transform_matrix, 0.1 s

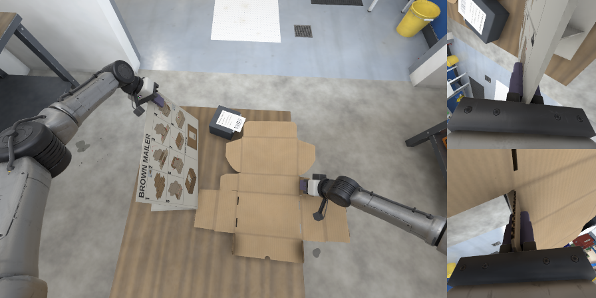R 411 -304 877, 29 34 -89, -10 94 33, 3. L 665 276 1020, 5 -50 -87, -8 86 -50, 3. Base. Head 3 68. Camera 219 4 1669, 38 2 -92, 6 -100 0
right matrix: -0.952 -0.099 0.291 0.411 0.008 0.939 0.343 -0.304 -0.307 0.329 -0.893 0.877; gripper: 0.003
left matrix: -0.996 -0.081 0.046 0.665 -0.093 0.863 -0.497 0.276 0.000 -0.499 -0.866 1.020; gripper: 0.003
base: 0.000 0.000 0.000
head: 0.058 1.183

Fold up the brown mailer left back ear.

right matrix: -0.952 -0.130 0.276 0.405 -0.015 0.923 0.384 -0.292 -0.305 0.362 -0.881 0.873; gripper: 0.000
left matrix: -0.998 -0.055 0.032 0.652 -0.064 0.855 -0.515 0.259 0.001 -0.516 -0.857 0.998; gripper: 0.000
